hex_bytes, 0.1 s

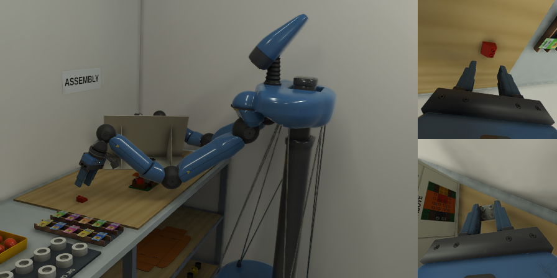R -415 617 2248, -74 64 -21, -27 -1 96, 30. L -467 607 1564, -40 91 -6, -37 -22 -90, 46. Base. Camera 690, 1 25 97, 100 -6 0

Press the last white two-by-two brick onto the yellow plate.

86574D71B8348087C1FF680F80980E83184A69383A800800800
